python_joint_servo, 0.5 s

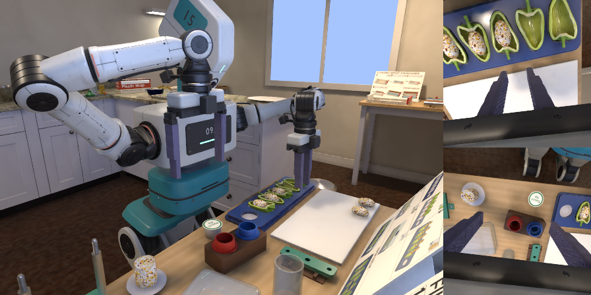R joints 152 48 -110 113 -43 100 -118, 310 -208 231, 0 0 -100, 0 100 0, 128. L joints 109 47 -91 119 -74 94 -110, 382 176 77, 4 -1 -100, 3 100 0, 36. Torso joints 206. Base. Camera 777 -646 466, -64 71 -29, 74 67 -1
right.servo_j([2.645, 0.843, -1.922, 1.980, -0.755, 1.753, -2.055])
right.gripper.move(0.128)
left.servo_j([1.902, 0.827, -1.588, 2.073, -1.298, 1.643, -1.917])
left.gripper.move(0.036)
torso.move(0.206)
base.move(0.000, 0.000, 0.000)

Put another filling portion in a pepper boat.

right.servo_j([2.645, 0.843, -1.922, 1.979, -0.755, 1.754, -2.056])
left.servo_j([1.828, 0.578, -1.658, 1.334, -1.315, 1.738, -2.452])
